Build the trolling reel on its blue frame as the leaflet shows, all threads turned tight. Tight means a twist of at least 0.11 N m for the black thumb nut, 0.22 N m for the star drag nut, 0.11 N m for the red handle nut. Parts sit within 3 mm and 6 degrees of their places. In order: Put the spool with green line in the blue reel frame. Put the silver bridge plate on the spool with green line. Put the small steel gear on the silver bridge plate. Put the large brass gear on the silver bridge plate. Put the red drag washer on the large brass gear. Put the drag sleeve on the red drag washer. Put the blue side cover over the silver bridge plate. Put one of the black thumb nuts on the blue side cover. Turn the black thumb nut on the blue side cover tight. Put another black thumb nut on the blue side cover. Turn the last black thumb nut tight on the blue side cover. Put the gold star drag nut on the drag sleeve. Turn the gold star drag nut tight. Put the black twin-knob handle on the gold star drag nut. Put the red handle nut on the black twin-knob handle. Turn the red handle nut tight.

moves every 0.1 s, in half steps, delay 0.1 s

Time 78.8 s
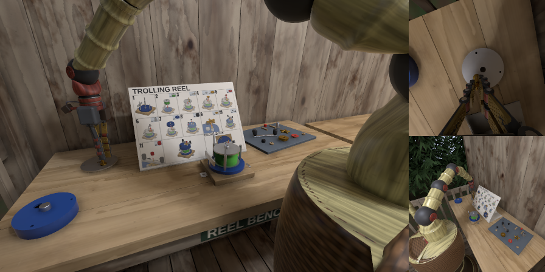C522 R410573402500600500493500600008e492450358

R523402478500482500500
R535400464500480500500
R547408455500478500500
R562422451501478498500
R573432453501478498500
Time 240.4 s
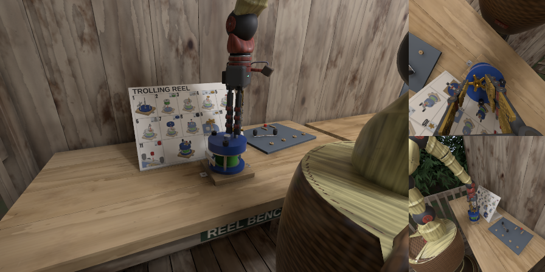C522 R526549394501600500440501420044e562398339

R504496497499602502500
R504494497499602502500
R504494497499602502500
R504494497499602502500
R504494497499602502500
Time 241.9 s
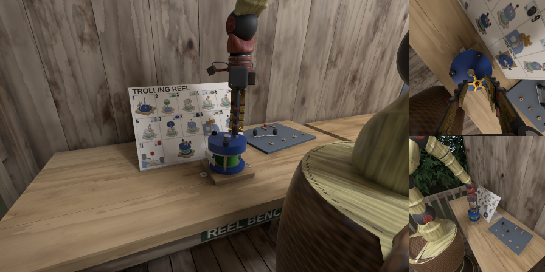C522 R525549393500600500539500592044e562398339

R503494499500560500500
R504494497500522500500
R504494497500504500500
R503498499
hold
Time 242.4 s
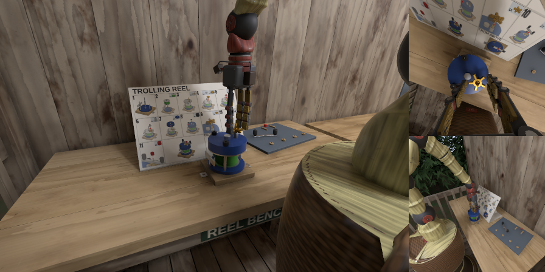C522 R526548393500600500570499572058e562397339

hold
hold
hold
R503496499500458500500
R503496499500414500500
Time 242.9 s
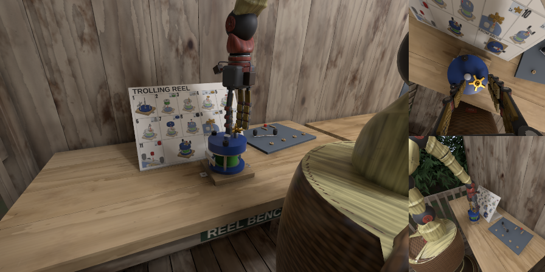C522 R525549393501600500566499575058e562398339

R503498499500398500500
R505498498500398500500
R505496498499398502500
R504496500499398502500
R504498500500398500500
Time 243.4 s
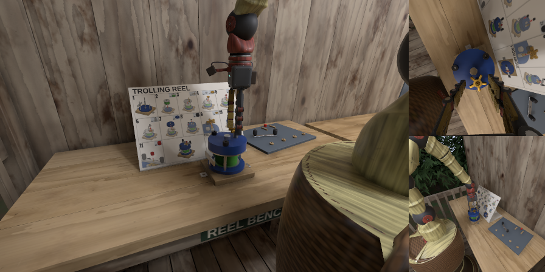C522 R526548393500600500477500597058e562398339

R504498500500396500500
R504498500500396500500
R504496502502398501500
R502496501502398501500
R503498499500398500500
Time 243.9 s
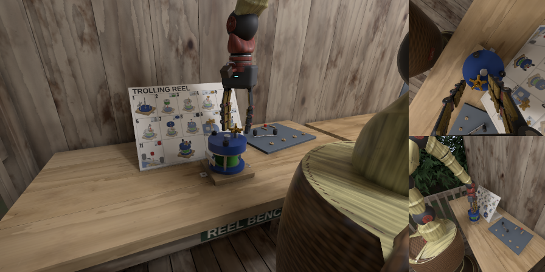C522 R526548393500600500407500536058e563398339

R503498499500398500500
R504498502500398500500
R504496502500398500500
R502498501500398500500
R500498500502398501500
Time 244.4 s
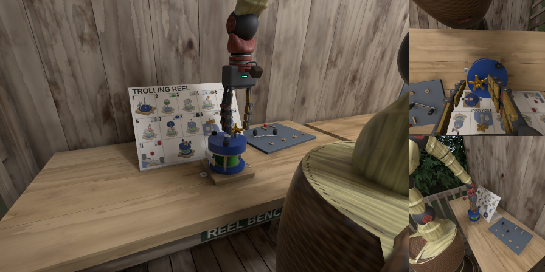C522 R526548394501600499418500443058e562398340

R500496500502398501500
R502496501500398500500
R503498499500398500500
R503498499502398501500
R500496500502398501500
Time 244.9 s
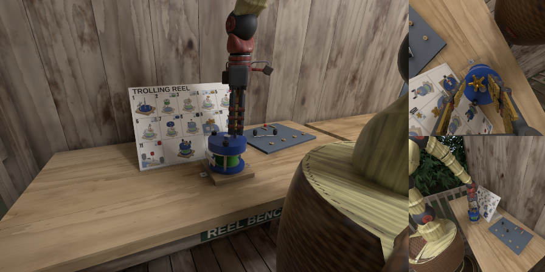C522 R526549394501600500501500400058e562398339

R501496498500398500500
R501498498500398500475
R503498499500398500500
R503496499500404500500
R503496499500440500500
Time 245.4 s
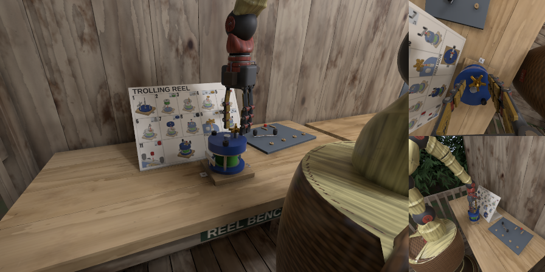C522 R525549394501600500583499444058e562398339

hold
hold
hold
hold
hold
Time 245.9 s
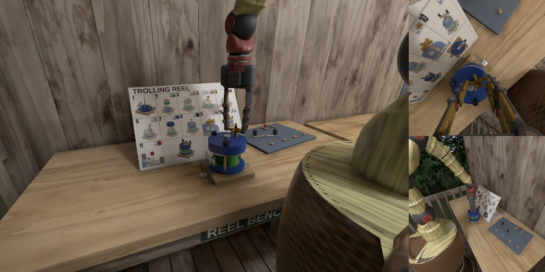C522 R525548394501600500591499459044e562398339

hold
hold
R504500497
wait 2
R503500499499542502500
R504500500499586502500
R504500500500602500500
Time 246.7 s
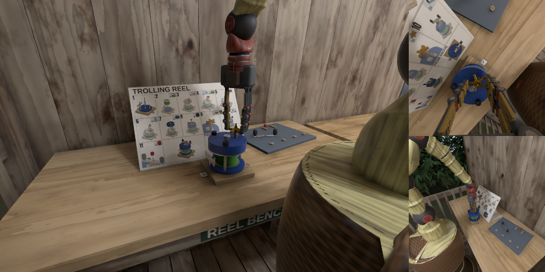C522 R525548394501600500574499433044e562398339

R504500500500602500500
R505500498500604500500
R505500498500604500500
R505500498500604500500
R505500498500604500500
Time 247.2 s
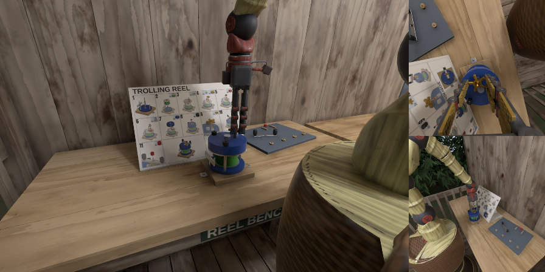C522 R526548394500600500487500401044e562398339

R505500498500604500500
R505500498500602500500
R505500498500602500500
R505500498500604500500
R505500498500604500500
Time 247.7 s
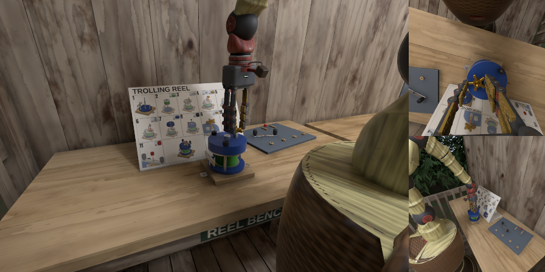C522 R526548394500600500411500455044e562398339

R505500498499604502500
R504500497499604502500
R504500497500604500500
R504500497499602502500
R504500497499602502500
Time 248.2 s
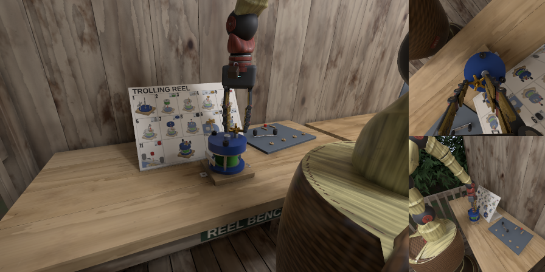C522 R526549393500600500412500548044e562398339

R504500497500604500500
R504500497500604500500
R504500497499604502500
R504500497499604502500
R504500497500604500500
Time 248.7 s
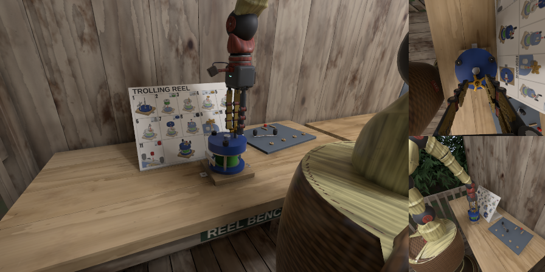C522 R526549393500600500490500600044e562398339

R504500497498602499500
R504500497498602499500
R503500499498596499514
R504500497497562501500
R504500497499524502500
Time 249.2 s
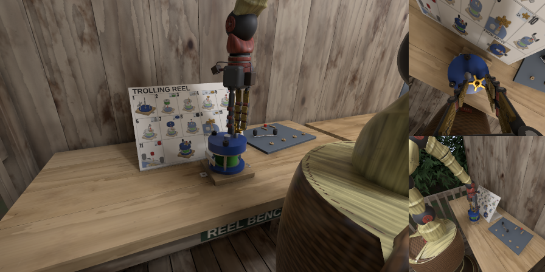C522 R525549393500600500567500574045e562398339

hold
hold
hold
hold
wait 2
R503496499500458500500
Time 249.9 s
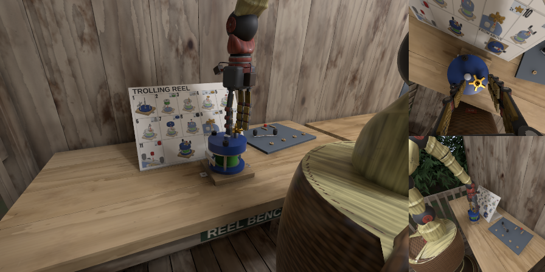C522 R525549393500600500569500572058e562398339

R503496499500414500500
R504496500500398500500
R505498498500398500500
R505498498500398500500
R504498500502398501500
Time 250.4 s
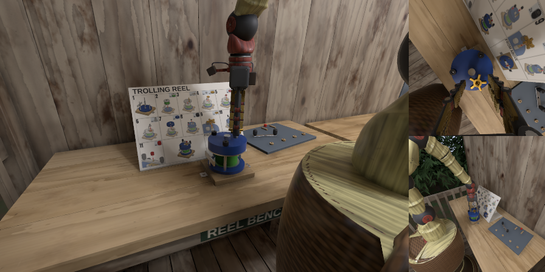C522 R526549393500600500496500600058e562398339

R504496502502398501500
R504496500500398500500
R503496499500398500500
R503498499500398500500
R504498502500398500500
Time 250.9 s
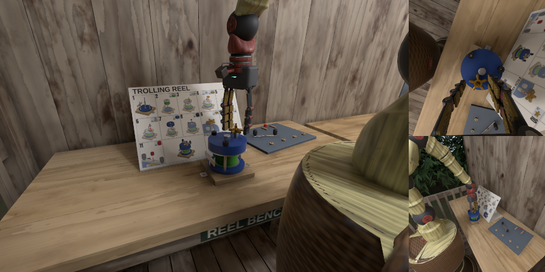C522 R526549393500600500415500553058e562398339

R504498502500398500500
R502496501500398500500
R502496501502398501500
R502498501502398501500
R503498499500398500500
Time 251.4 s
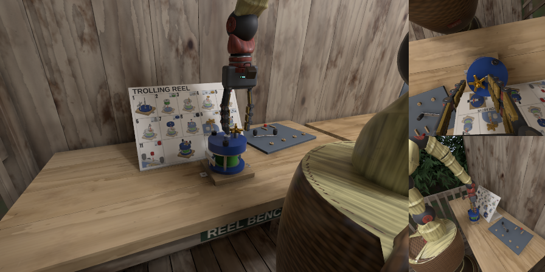C522 R526549394500600500408500460058e562398339

R502496501500398500500
R502496501500398500500
R502498501500398500500
R500498500502398501500
R501498498502398501500
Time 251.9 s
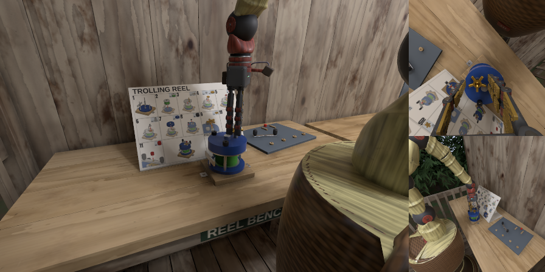C522 R526549394501600500481500402058e562398339

R503496499500398500500
R503496499500398500500
R500498500500398500475
R501498498500398500500
R501498498502406501500
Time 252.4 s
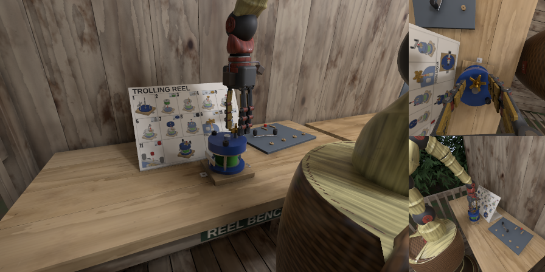C522 R525549394501600500571499429058e562398340

R504496497502442501500
R504496497500480500500
hold
hold
hold
